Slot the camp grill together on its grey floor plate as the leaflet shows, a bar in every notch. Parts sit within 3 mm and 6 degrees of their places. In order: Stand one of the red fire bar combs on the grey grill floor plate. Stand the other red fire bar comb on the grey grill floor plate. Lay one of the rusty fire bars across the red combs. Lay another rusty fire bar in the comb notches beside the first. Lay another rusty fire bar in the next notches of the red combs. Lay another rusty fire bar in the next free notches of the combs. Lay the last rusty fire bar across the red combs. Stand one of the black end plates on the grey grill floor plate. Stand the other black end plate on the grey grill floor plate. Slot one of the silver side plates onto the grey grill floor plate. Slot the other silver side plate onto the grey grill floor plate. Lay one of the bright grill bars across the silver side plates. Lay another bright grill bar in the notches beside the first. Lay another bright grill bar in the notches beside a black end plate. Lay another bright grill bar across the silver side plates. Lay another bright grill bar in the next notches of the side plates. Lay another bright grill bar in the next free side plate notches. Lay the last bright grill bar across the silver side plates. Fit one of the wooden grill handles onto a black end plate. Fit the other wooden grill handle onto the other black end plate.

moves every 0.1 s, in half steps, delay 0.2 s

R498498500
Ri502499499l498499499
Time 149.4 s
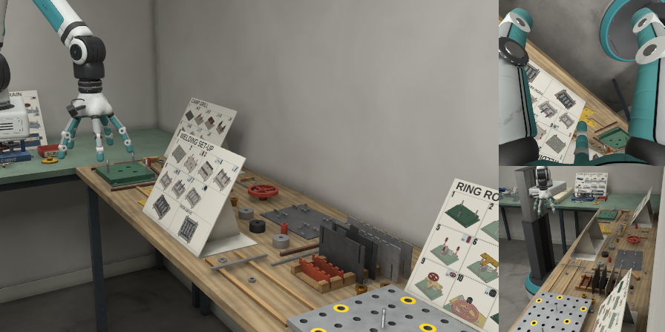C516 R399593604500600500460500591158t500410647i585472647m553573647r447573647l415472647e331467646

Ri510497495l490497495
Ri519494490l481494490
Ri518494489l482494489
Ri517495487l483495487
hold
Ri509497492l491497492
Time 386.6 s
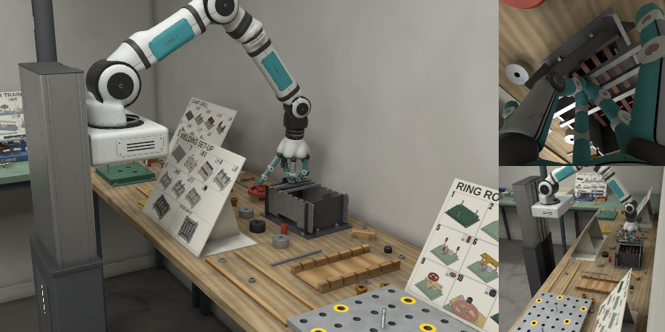C516 R535638684496599510556511418000t500495643i591471644m506507645r494507645l401468640e478501642

R499498496t500491504i516495489m503504502r498504502l490497492
R499496496t500491504i512496491m502505502r498505502
R499496494t500493503i509497493l496499497
R499494496t500496501l496499497
R500490498l496499496
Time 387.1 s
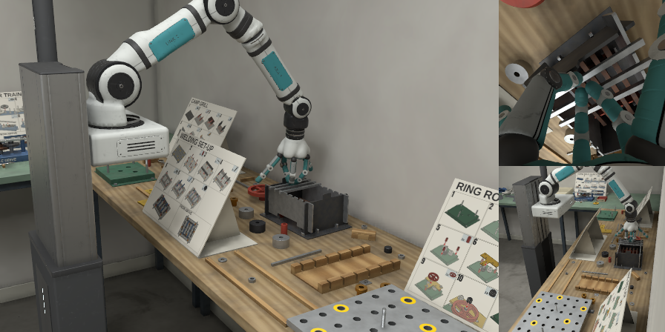C516 R535638683496599510556511418011t500486647i612464630m508510647r492511646l391465633e477501642

R500488498l497499497
R498488498l496499496
Rt500501500l496499496
hold
Rl496498496
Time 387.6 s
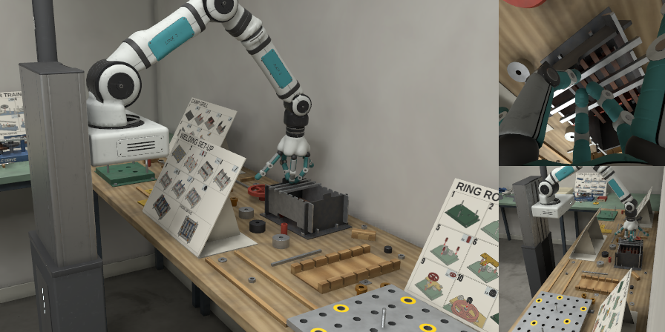C516 R535636683496599510556511418013t500485647i612464630m508511647r492511646l390465632e477500642

Rl498499498
R499494496l497499497
R499478496l499500499
R498460498t500499500m501501500r499501500
R485452506500490498500m501502500r499502500
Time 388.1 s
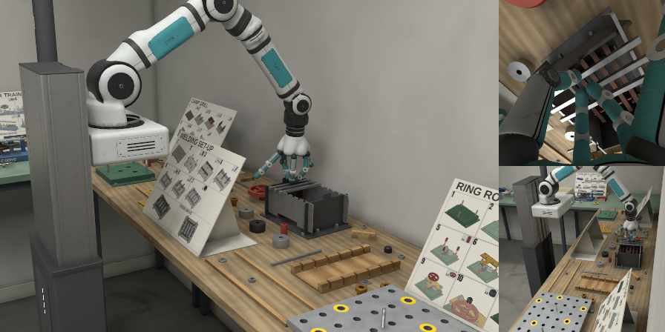C516 R535634683496599510556511418012t500485647i612464630m508511647r492511646l387464629e476499641

R469456512498480498500
R458472517498470500500
R450490520498466500500
R448498521498464498500
R448498523498462498500
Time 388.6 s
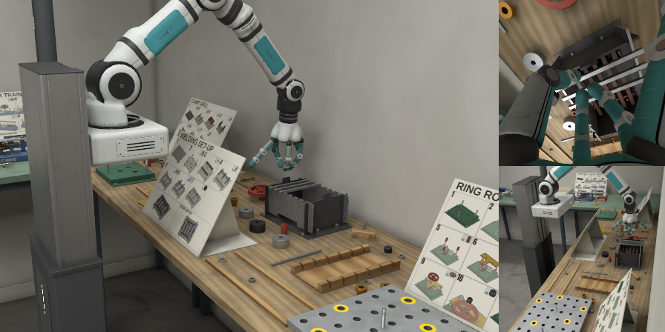C516 R525626688495600507574509433016t500485647i612464630m509513647r491513646l387464629e469492642

R448498521498462500500
R446500521500464500500
R446498523500464498500
R446498521498464498500
R448498521498464498500
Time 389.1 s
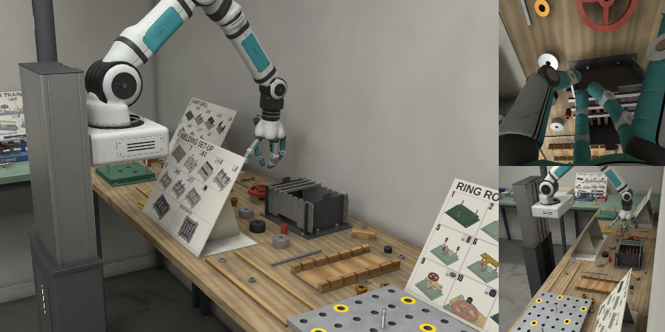C516 R512626694494600504591507459016t500485647i612464630m509513647r491513647l387464629e463489646

R448498521500464498500
R448498521500464498500
R448500521500464498500
R448498523500464498500
R448498521500464498500
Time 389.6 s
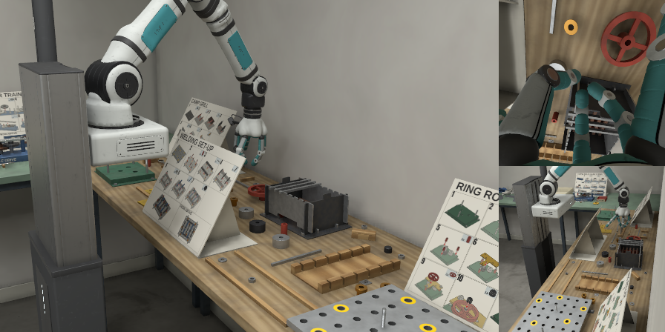C516 R498626701496600501600504493016t500485647i612464630m509513647r491513647l387464629e456487651

R448498521500462498500
R448498521500462498500
R446498521502464498500
R446498521502464498500
R452498518500466498500
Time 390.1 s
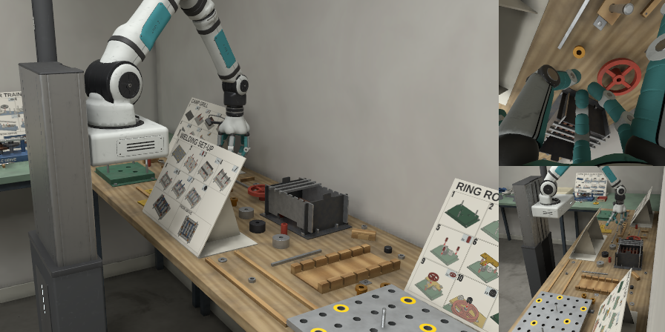C516 R484626707498600500596502528016t500485647i612464630m509513647r491513647l387464629e448485654

R456498516500470500500
R465498512502476500500
R477498509502484500500
R488498503500492500500
R496498499
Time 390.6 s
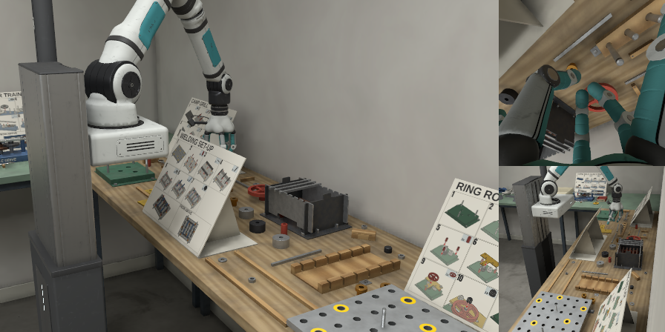C516 R474626712500600500586500551016t500485647i612464630m509513647r491513647l387464629e443484656

hold
hold
hold
R497514494
R495532491
R492550487
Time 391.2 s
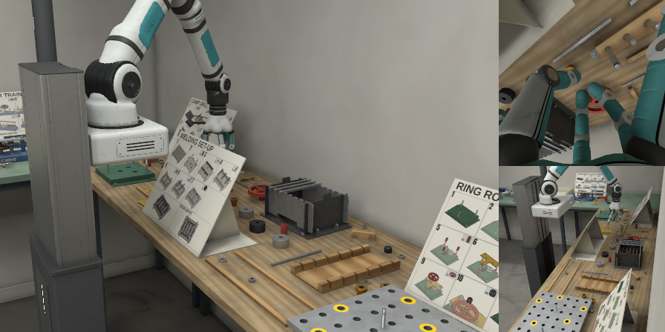C516 R473628712500600500586501552016t500485647i612464630m509513647r491513647l387464629e443485657

R490566485
R488580485
R488586487
R493584493502502500500
R496578499
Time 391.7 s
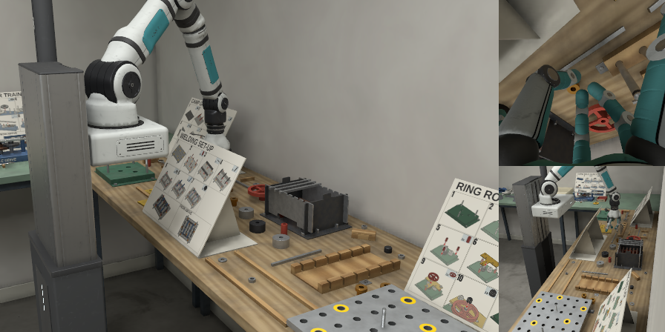C516 R471649709499600499586501552016t500485647i612464630m509513647r491513647l387464629e447495666

R498562502
R499546504
R500532502
R500524498
R499512496
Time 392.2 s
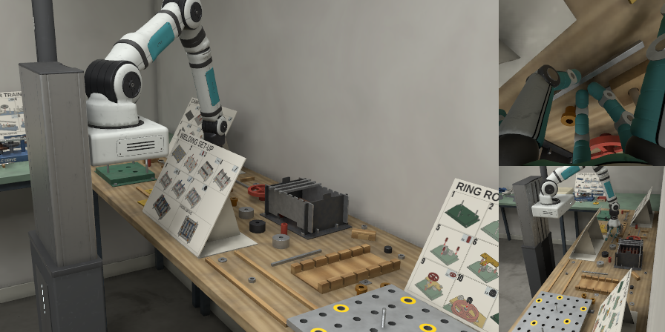C516 R471663711499600500586501551016t500485647i612464630m509513647r491513647l387464629e451507673

Rt500499500
Rt500504500m499497500r502497500
Rt500505500m498496500r502496500
Rt500505500r503496500
Rt500505500m497496500r503496500
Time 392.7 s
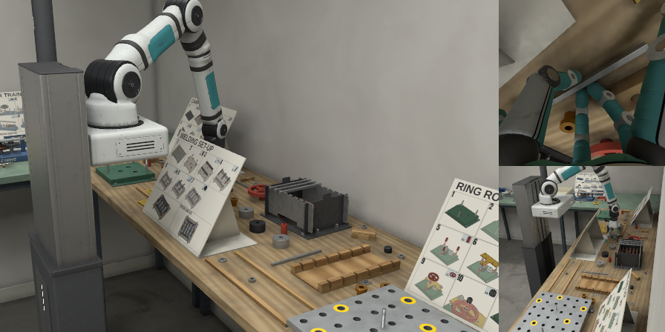C516 R471664710499600500586500551010t500488647i612464630m508511647r492511647l387464629e451508674

Rt500505497m498497498r502497498l501500501
Rt500514491i498500501m493490492r507490492l504501504
Rt500522484i495501504m488483486r512484486l506502505
Rt500523482i493502506m487482485r513482485l507502506
Rt500522483i495502504l506502505
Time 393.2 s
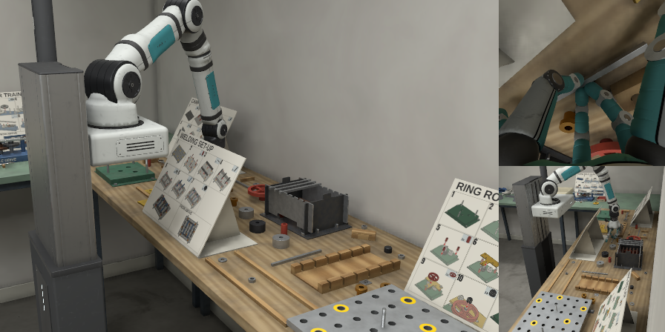C516 R471664710500600500586500551005t500491646i608465634m506509646r494509646l390464632e451508674

Rt500522484i496501503l506502505
Rt500517488i497501502m489484487r511484487l506502505
Rt500517487m488484487l505502504
Rl503501502
R500500498r512484487
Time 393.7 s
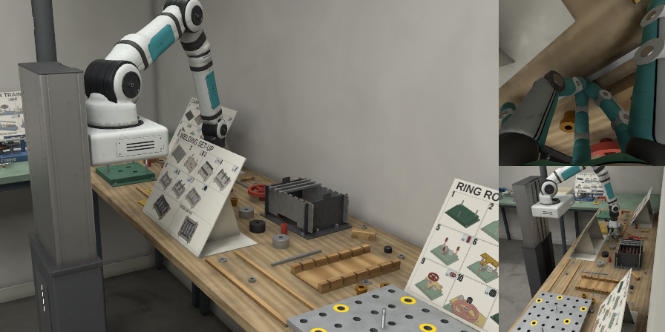C516 R471664710499600500586500551000t500496643i598468641m506508645r494508645l399467639e451508674

R500496498
R500488498i503499498
R499480496t500518487
R499466494
R499448490
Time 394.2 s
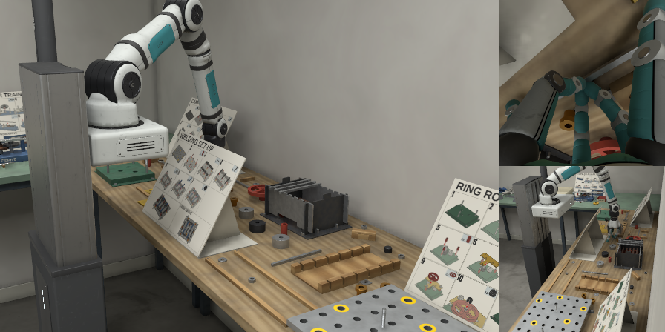C516 R471662711499600500586500551000t500495643i598468641m506507645r494507645l403469642e451507673

R501426490t500518486i501500499
R503406494
R508396503
R513392510500498500500
R528406515498490500500
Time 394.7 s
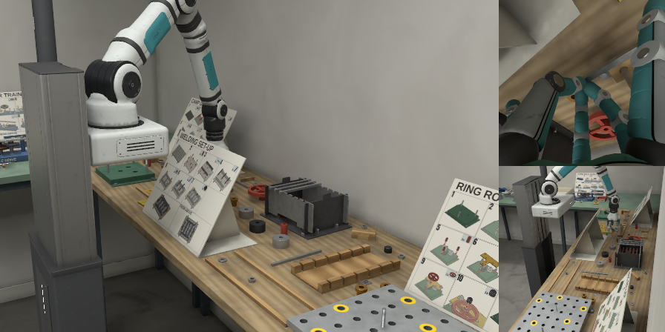C516 R472642710500600501586500551000t500495644i596469643m506507645r494507645l403469642e446491663

R552432516498480500500
R570462511498470502500
R579484506498466502500
R576496496498464502500
R571498487498462500500
